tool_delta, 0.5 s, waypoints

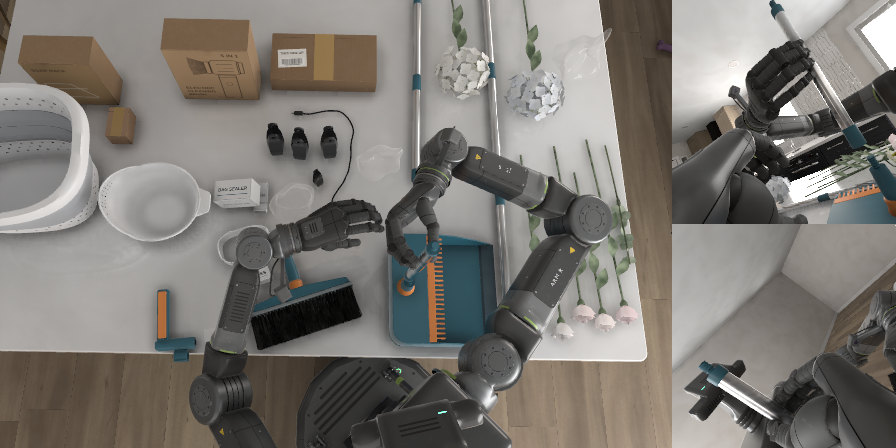R 152 904 207, 22 -11 -97, -97 -5 -22, 14, tips 16 31 124, 21 60 126, 4 60 125, -12 58 121, -28 57 110. L 70 1058 288, 77 63 13, -59 77 -25, 55, tips 15 -12 124, 21 -82 125, 4 -82 125, -12 -83 122, -27 -84 109. Camera 2171, 1 96 28, 100 -1 0

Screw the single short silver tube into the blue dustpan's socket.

R484494502500500500486t499518494i499489496m500496498r500497499l500500500 L500500500500500500501t500500500i500500500m500499500r500499500
